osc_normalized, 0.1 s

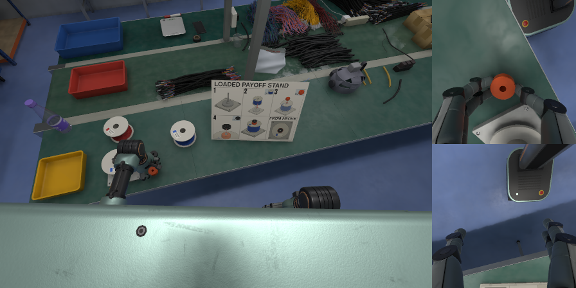R 197 -250 143, 0 0 -100, 0 100 0, 126, tips 0 -75 146, 12 74 147, -12 74 147. L 380 303 28, 0 0 -100, -93 37 0, 32, tips 0 24 145, 12 -26 146, -12 -24 146. Base. Camera 114 1 842, 45 1 -89, 2 -100 0

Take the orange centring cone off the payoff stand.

[0.000, 0.000, 0.000, 0.000, 0.000, 0.000, -1.00, 0.000, 0.000, 0.000, 0.000, 0.000, 0.000, 0.000, 0.000, 0.000, 0.000, 0.000, 0.000, 0.000, 0.000, 0.000, 0.70, 0.000, 0.100, 0.031, 0.000, -0.075, 0.025, 0.000, -0.069, 0.025, 0.000, 0.000, 0.000]
